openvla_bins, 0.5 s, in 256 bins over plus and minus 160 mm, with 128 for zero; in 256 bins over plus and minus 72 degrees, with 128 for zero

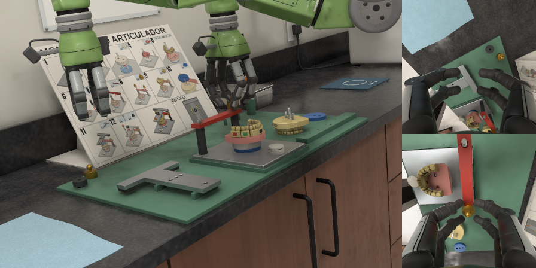R 67 -71 1126, 13 96 25, -72 -8 69, 18, tips 18 -17 147, 18 17 147, -18 16 146, -18 -17 146. L -188 -28 919, 13 96 25, -31 -20 93, 29, tips 18 23 131, 18 -22 130, -18 -22 131, -18 23 131. Base. Camera 327, -13 -96 -25

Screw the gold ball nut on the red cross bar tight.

128 128 128 115 30 102 36 128 128 128 128 128 128 128 128 128 128 128 128 128 128 128 128 128 128 58 128 128 128 128 128 128 128 128 128 128 128 128 128 128 128
